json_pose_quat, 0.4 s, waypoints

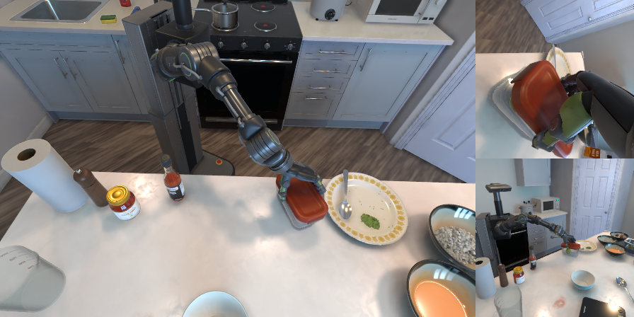R 665 -335 96, 33 -30 -89, 67 74 0, 83, tips 16 -5 111, 25 107 106, 7 105 112, -11 104 109, -29 97 91. Camera 659 -740 688, -28 56 -78, 88 47 2
{"arm": {"position": [0.665, -0.335, 0.096], "rotation": [0.213, 0.350, 0.908, -0.084], "gripper": 0.083, "thumb": [0.016, -0.005, 0.111], "index": [0.025, 0.107, 0.106], "middle": [0.007, 0.105, 0.112], "ring": [-0.011, 0.104, 0.109], "little": [-0.029, 0.097, 0.091]}}

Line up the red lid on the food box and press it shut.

{"arm": {"position": [0.667, -0.334, 0.081], "rotation": [0.182, 0.354, 0.912, -0.100], "gripper": 0.079, "thumb": [0.015, 0.006, 0.111], "index": [0.025, 0.094, 0.110], "middle": [0.006, 0.103, 0.111], "ring": [-0.011, 0.096, 0.112]}}
